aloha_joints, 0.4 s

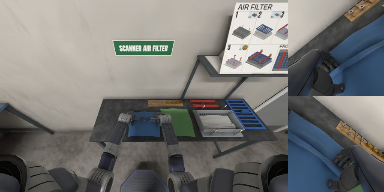R joints -55 15 53 72 -12 -48 6, 503 -101 17, -8 5 -100, 100 0 -7, 45, tips 15 17 124, 21 77 125, 4 75 125, -12 77 122, -28 79 109. L joints -32 12 20 71 -10 -50 17, 508 92 18, -7 -5 -100, -100 0 8, 44, tips 15 -17 125, 21 -77 125, 4 -74 125, -13 -77 122, -28 -79 109. Torso joints 790. Base. Head 0 49. Camera 111 1 789, 66 0 -75, 0 -100 0
[-0.556, 0.213, 0.354, 1.233, -0.180, -0.867, 0.288, 0.46, 0.015, -0.017, 0.125, 0.021, -0.077, 0.125, 0.004, -0.074, 0.125, -0.013, -0.077, 0.122, -0.028, -0.079, 0.109, -0.963, 0.261, 0.930, 1.258, -0.216, -0.845, 0.099, 0.46, 0.015, 0.017, 0.124, 0.021, 0.077, 0.125, 0.004, 0.075, 0.125, -0.012, 0.077, 0.122, -0.028, 0.079, 0.109, 0.790, 0.000, 0.000, 0.000, 0.001, 0.850]

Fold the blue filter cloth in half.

[-0.586, 0.160, 0.341, 1.260, -0.235, -0.791, 0.362, 0.46, 0.015, -0.018, 0.125, 0.021, -0.077, 0.125, 0.004, -0.075, 0.125, -0.013, -0.077, 0.122, -0.027, -0.080, 0.109, -1.028, 0.190, 0.922, 1.281, -0.229, -0.762, 0.189, 0.46, 0.015, 0.017, 0.124, 0.021, 0.077, 0.126, 0.005, 0.075, 0.125, -0.012, 0.077, 0.122, -0.028, 0.079, 0.109, 0.790, 0.000, 0.000, 0.000, 0.000, 0.849]
